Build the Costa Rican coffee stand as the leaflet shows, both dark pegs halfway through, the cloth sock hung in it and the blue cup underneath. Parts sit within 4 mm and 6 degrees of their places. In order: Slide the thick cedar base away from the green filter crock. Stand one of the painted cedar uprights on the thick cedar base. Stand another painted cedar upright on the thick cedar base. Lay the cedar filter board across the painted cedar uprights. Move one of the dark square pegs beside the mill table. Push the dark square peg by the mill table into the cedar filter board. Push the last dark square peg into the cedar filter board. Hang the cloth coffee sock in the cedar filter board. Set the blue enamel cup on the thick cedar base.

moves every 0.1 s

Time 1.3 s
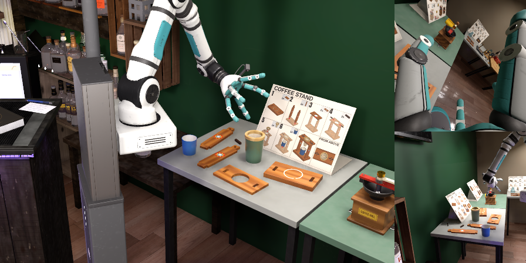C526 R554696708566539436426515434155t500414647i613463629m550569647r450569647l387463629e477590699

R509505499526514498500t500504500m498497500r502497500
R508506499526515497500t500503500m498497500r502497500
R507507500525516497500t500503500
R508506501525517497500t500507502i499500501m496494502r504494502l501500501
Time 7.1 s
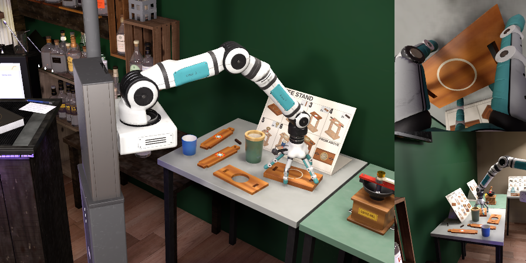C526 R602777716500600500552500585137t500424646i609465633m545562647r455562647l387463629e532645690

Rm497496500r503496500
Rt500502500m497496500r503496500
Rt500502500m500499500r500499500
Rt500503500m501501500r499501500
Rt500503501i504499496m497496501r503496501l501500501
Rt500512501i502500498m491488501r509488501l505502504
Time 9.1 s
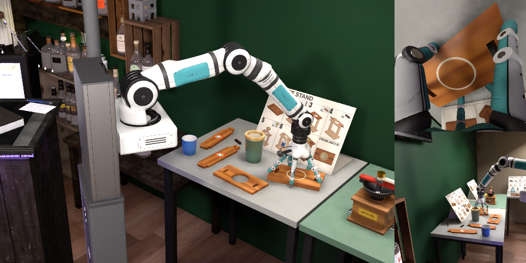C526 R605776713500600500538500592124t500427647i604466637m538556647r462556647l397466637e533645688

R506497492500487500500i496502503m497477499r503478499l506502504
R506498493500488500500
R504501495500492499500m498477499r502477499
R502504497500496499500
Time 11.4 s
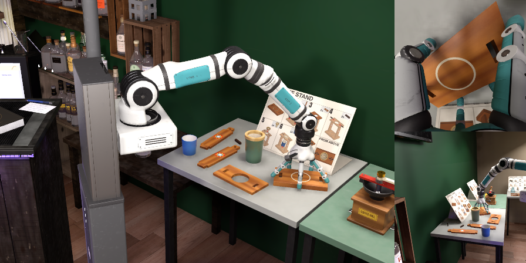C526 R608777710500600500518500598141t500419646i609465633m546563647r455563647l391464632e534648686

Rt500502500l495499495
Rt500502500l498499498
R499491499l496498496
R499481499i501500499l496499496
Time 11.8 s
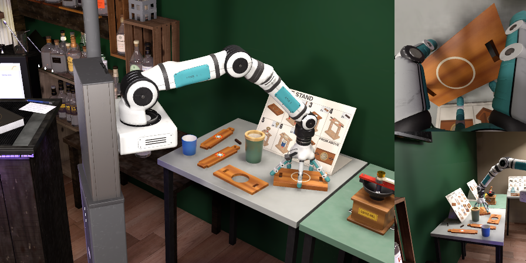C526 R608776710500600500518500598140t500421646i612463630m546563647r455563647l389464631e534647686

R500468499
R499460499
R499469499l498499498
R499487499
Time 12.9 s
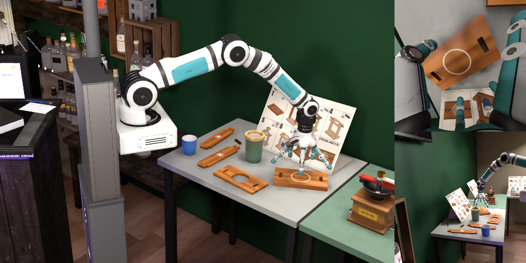C526 R608762710500600500518500598140t500422646i613464629m546563647r455563647l389464630e531637685

R497470522504491487500t500507500m497496499r503496499
R489463534504487484500t500510500m495494499r504494499
R482465542504485484500t500510500m494492500r505492500l498499498
R478467547503483487500t500508500m494491500r506491500
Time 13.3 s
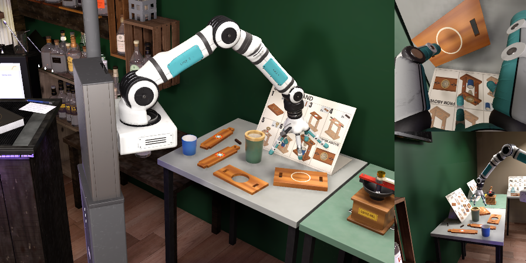C526 R604748725521597508500491600123t500431646i613464629m541557646r459557646l389464631e521619690

R474470547502483490500t500505500m493491500r507491500
R471472546501483493500t500504500m493491500r507491500
R468473545500484494500t500505500m497495500r506492500
R466475544500484495500t500507500m497496500r503496500
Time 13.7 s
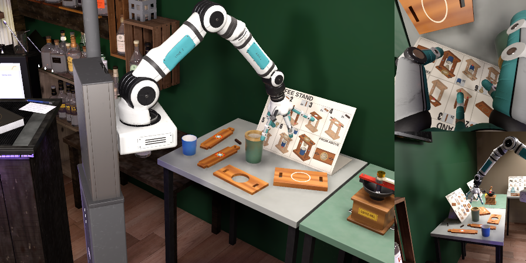C526 R594737743529594515476492597104t500437646i613464629m534548646r465548646l388464630e509608696

R463477544500484496500t500508500m497496500r503497500
R461479542500483497500t500498500m498498500r502498500
R459480541500483497500t500507499i498501502m493491499r506491499l501500501
R458482540500484498500t500502500i500500499m499499500r500499500l499500499
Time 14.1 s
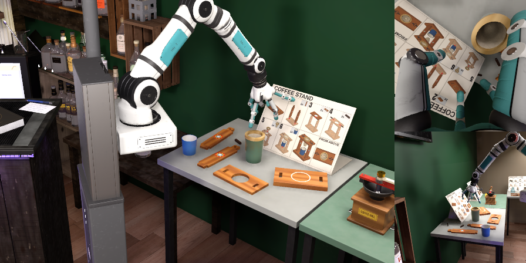C526 R575727765531592523450495586093t500442646i613464629m531543646r470542646l388464630e498601700

R456483539499484498500t500502500i500500499m500499500r500500501
R454485538499484498500t500501501i501499499m502503501r498503501
R452486537500484499500
R451488534499483499500t500502500l498499498
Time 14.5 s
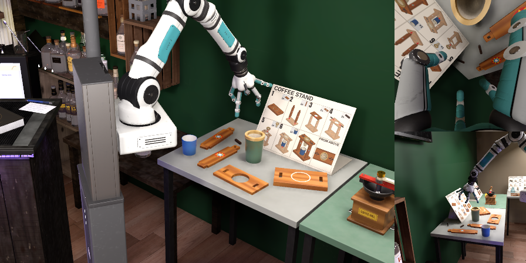C526 R555721782527592529430498572090t500446647i613463629m531543647r469542647l389464631e488597704

R450489533499483499500
R448492532499484500500
R449493529499485500500
R456495523500487500500
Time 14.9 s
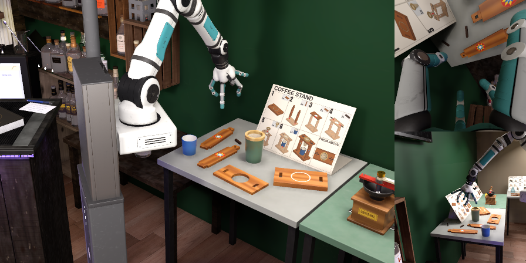C526 R533717796521592533415501553089t500447647i613463629m531543647r469542647l387463629e479595707

R467497516500490500500
R482499508
R495499501500498501500
hold
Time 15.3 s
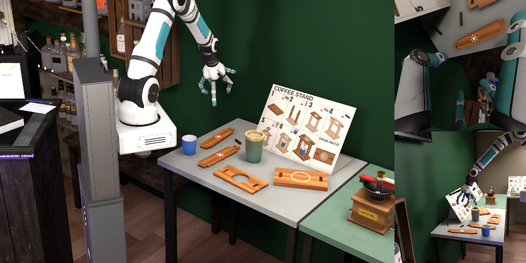C526 R524717801518592534411501545089t500447646i613463629m531543647r469542647l387463629e476595708

R500499498
hold
R499502499e500504501
R499509499e500511501
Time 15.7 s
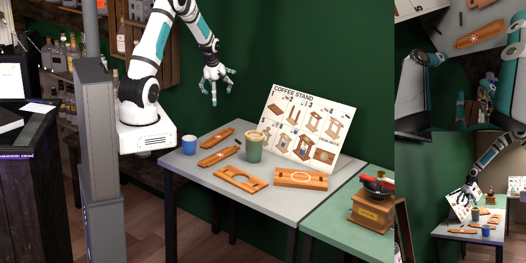C526 R524717801517592534410500545089t500447646i613463629m531543647r469542647l387463629e476596708

R499516499e500518501
R499521499e500522501
R500525499e501524503
R500524498e501523503
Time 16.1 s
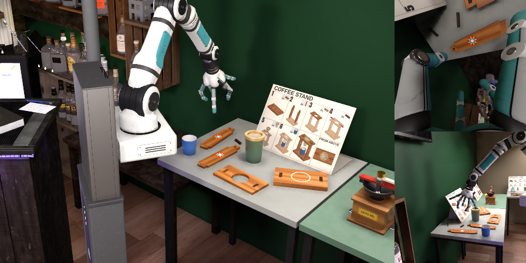C526 R524727801517592534410500545089t500447646i613463629m531543647r469542647l387463629e476605709

R500521498e500521501
R499518499e500521500
R499518499e499521500
R499520499e500521501
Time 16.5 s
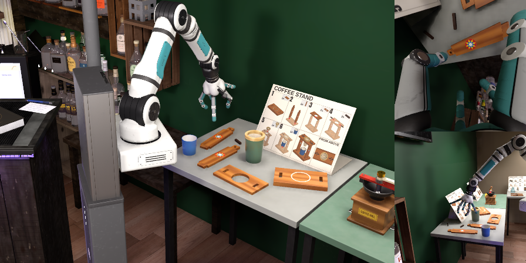C526 R524736801517592534411500545089t500447646i613463629m531543647r469542647l387463629e476614709

R499520498e500521501
R500519499e500521500
R500518499e500521500
R500519499e500521501
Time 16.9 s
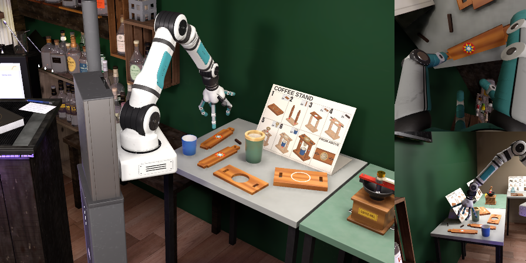C526 R524746801517592534410500545089t500447646i613463629m531543647r469542647l387463629e477623709

R499517499e499520500
R499511499e498517498
R499504498e498509498
hold
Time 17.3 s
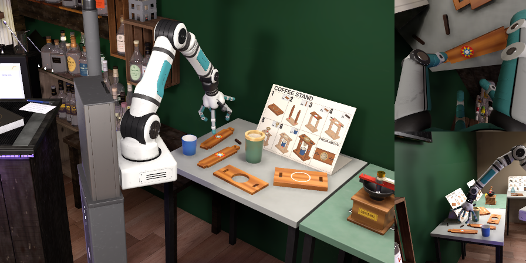C526 R524751801517592534410500545089t500447646i613463629m531543647r469542647l387463629e476629708

hold
hold
hold
R500519499501500499500
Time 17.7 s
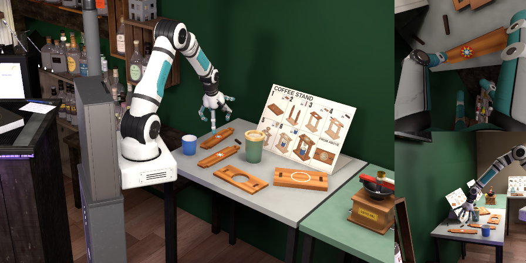C526 R524752801518592535411500545089t500447646i613463629m531543647r469542647l387463629e476629708

R500535499
R500527499
R500507499
R499499498
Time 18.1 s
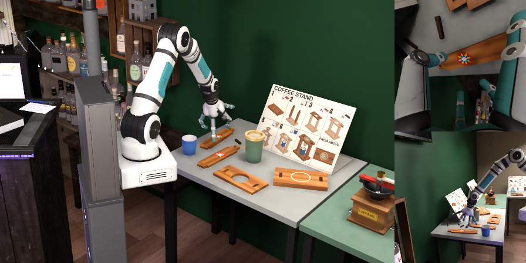C526 R524761801518592535410501545089t500447646i613463629m531543647r469542647l387463629e478633713

hold
R500500500499500500500
R503506504494500503500
R506513508489500506500
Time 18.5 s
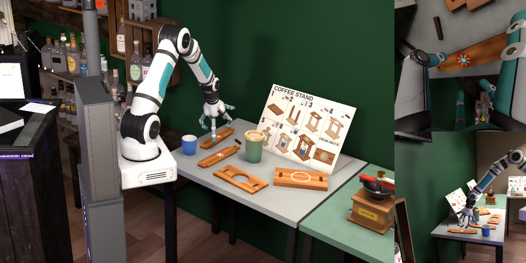C526 R525763802515594529410501545089t500447646i613463629m531543647r469542647l387463629e479635714

R507516510487500507500
R507516509487500507500
R507516509486500507500
R506516509487500507500
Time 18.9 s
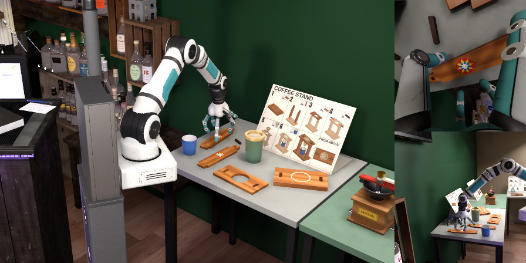C526 R528771806505600508410501544089t500447646i613463629m531543647r469542647l387463629e485649724

R504516506490500506500
R503516503494500503500
R502514501497500501500
R500512500
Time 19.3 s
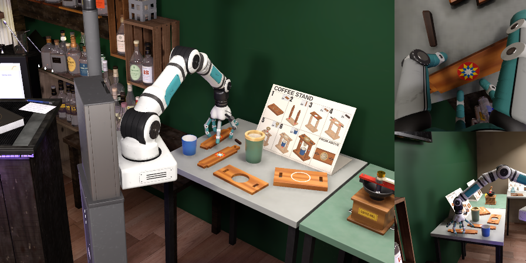C526 R529778808500600499410500544089t500447646i613463629m531543647r469542647l387463629e488660731

R499507499
hold
Rr499501500
hold
Rt500502500m499499500r501499500
Rt500505500m497496500r503496500
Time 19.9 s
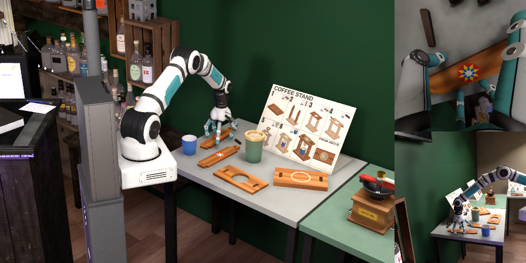C526 R529779808500600500410500544089t500447646i613463629m531543646r470542646l387463629e489662731

hold
Rt500505500
Rt500505500m497496500r503496500
Rt500505500m497496500r503496500
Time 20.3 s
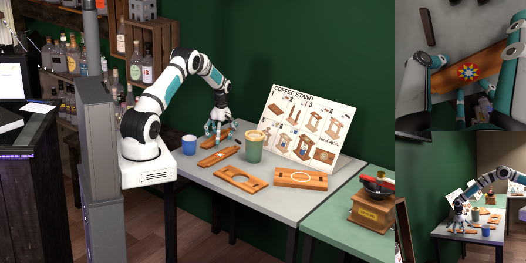C526 R528779808500600500410500544081t500454647i613463629m530541647r471539646l387463629e488662731

Rt500505500m497496500r503496500
Rt500505500m497496500r503496500
Rt500505500m497496500r503496500
Rt500505500m497496500r503496500
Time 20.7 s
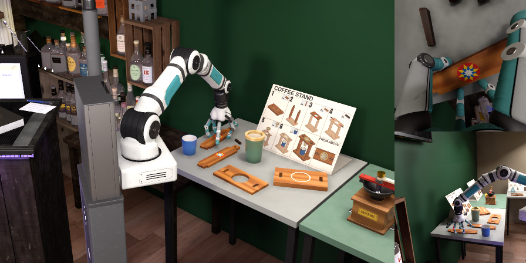C526 R528779808500600500410500544073t500459647i613463629m529539647r474536647l387463629e488662731

Rt500505500m497496500r503496500
Rt500505500m497496500r503496500
Rt500500499m499499500r503496500
Rt500499500r503496500
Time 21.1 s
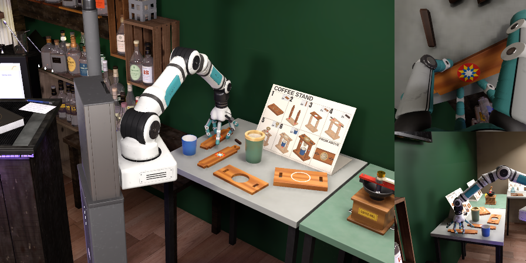C526 R529779808500600500410500544066t500463646i613463629m527538647r477531646l387463629e489662731

Rr503496500
hold
Rr503496500
Rt500507498i498501501m496495499r503495498l501501501
Rt500515495i495502505m492489497r507490496l504501504
Rt500521491i494502505m489485495r510486493l507502506
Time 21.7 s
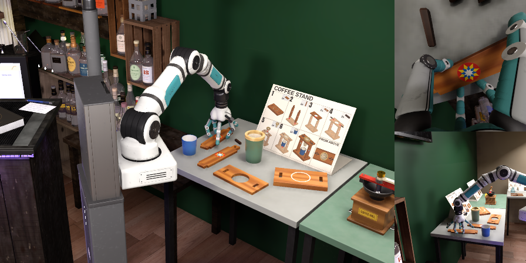C526 R529779808500600500410500544060t500464646i610464632m524535646r480529646l389464631e488662731

Ri494502505r509486494
Rt500520492i494502505m494487497r508484494l506502505
Ri494502505m496488497r506483494l506502505
Ri494502504m497488497l506502505
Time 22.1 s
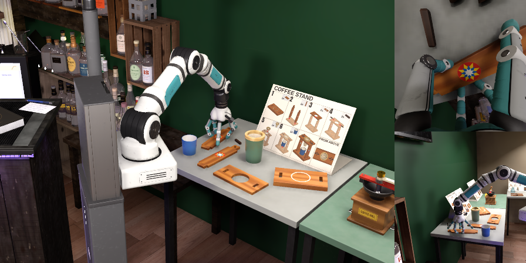C526 R529779808500600500410500545057t500465646i603466638m521533645r482529646l396466637e488662731

Ri494502504r505482494l506502504
R499499498i495502503m498487497l503501502
R499493498i494502504
R499484498i494502503r504482494l504502502
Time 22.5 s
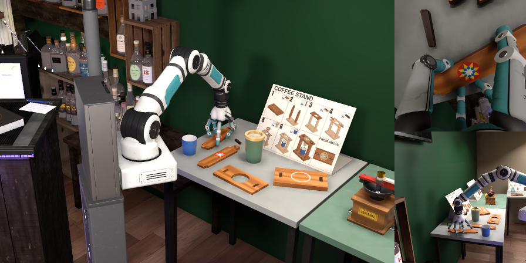C526 R529778808500600500410500544057t500464646i596469642m522533646r482529646l400467640e488661731

R500470499501500500500
R500459499503500499500i497501501r503481493l504502503
R501452499509501495500i496502502r502481493l506502503
R501448499515501491500
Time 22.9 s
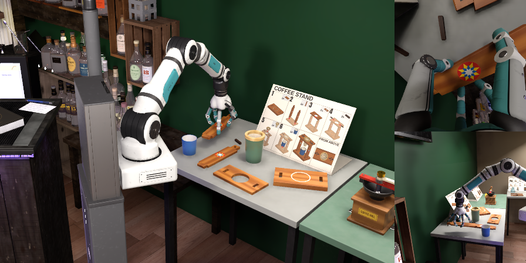C526 R529763808504600507411500545057t500464646i592470643m522533646r482529646l403468642e485649725

R499446498518500490500t500521491m498487496r502480493l503502501
R496448497516500491500r501480493l504503502
R496456496512499493500m499487497l504503502
R498467497509499495500
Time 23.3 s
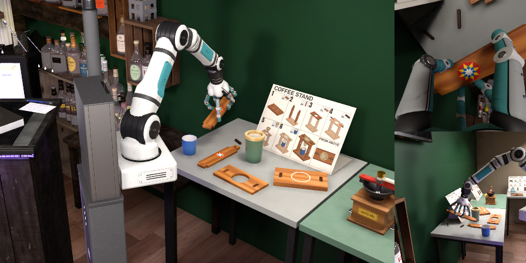C526 R528740808517593531410501545057t500464646i591470644m522533646r482529646l408468643e477631710

R499482498
Rm500487497r500479493l503503502
R499499499500500500500
hold
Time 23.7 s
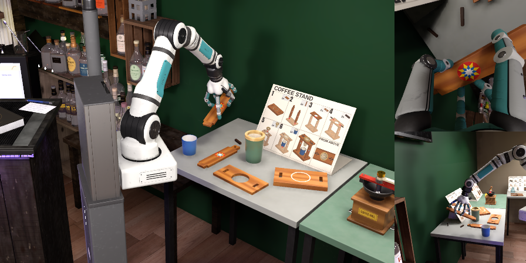C526 R529737808518592534411501545057t500464646i591470644m523533646r481529646l409468644e476629707

B499499500
Rt500520491m501488497r499479493 B495495500
B487486500
B478476500
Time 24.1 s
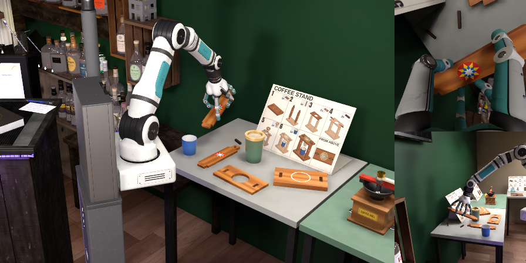C526 R526738803518593533411501545057t500464646i591470644m523533646r481529646l409468644e474629704

B470467500
Rm502488497r498479493 B464460500
B460456500
B459455499
